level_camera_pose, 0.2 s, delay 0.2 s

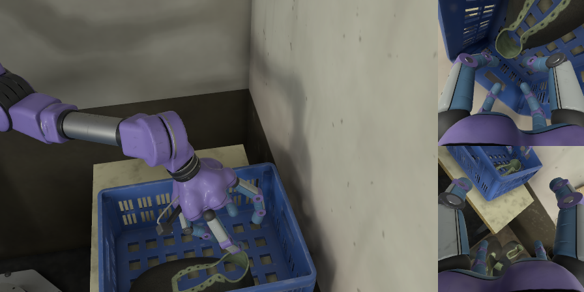R -293 733 203, 71 52 48, 51 9 -85, 195, tips 0 -110 179, 109 0 179, 0 109 179, -109 0 179. L 18 786 542, 48 87 -9, -87 47 -15, 75, tips 0 47 179, 48 0 179, 0 -48 179, -47 0 179. Camera 1203, -1 71 70, 100 2 0
R427683301571552548551509415195t500500500i500500500m500500500r500500500 L504696385548587491413547485075t500500500i500500500m500500500r500500500

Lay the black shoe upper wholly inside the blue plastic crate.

L499679390548587491413546485075i500500501
